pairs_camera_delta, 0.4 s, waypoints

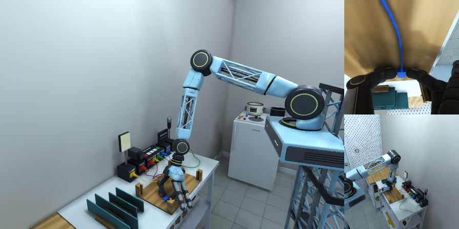R -27 438 976, -26 96 -7, 74 15 -66, 21, tips 0 -24 158, 30 125 157, 0 21 160, -30 125 157. Camera 710, 1 -96 -28

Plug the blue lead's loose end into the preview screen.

position x=+1 y=+3 z=-1 rotation rx=-0.1 ry=+0.0 rz=-0.1 grip=-21 thumb thumb_x=+0 thumb_y=+15 thumb_z=-7 index index_x=+0 index_y=-7 index_z=+6 middle middle_x=+0 middle_y=-25 middle_z=-14 ring ring_x=+0 ring_y=-7 ring_z=+6
